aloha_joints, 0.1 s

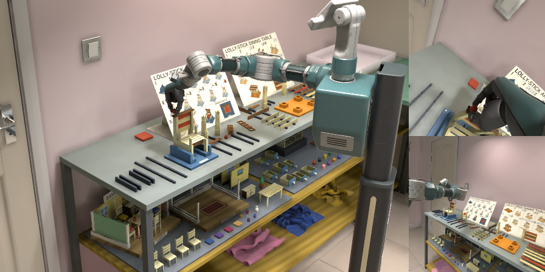R joints 86 20 -74 87 47 -98 77, 641 -8 197, 1 0 -100, 94 -33 1, 3, tips 16 33 124, 16 58 126, 7 44 68, -10 41 61, -22 40 55. Torso joints 654. Base. Camera -211 1771 1037, 34 -83 -43, -92 -38 1
[1.492, 0.340, -1.286, 1.510, 0.815, -1.716, 1.348, 0.03, 0.016, 0.033, 0.124, 0.016, 0.058, 0.126, 0.007, 0.044, 0.068, -0.010, 0.041, 0.061, -0.022, 0.040, 0.055, 0.654, 0.000, 0.000, 0.000]

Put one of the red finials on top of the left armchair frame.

[1.486, 0.342, -1.289, 1.513, 0.810, -1.712, 1.351, 0.00, 0.016, 0.038, 0.123, 0.017, 0.053, 0.124, 0.007, 0.044, 0.068, -0.010, 0.041, 0.061, -0.022, 0.040, 0.055, 0.654, 0.000, 0.000, 0.000]
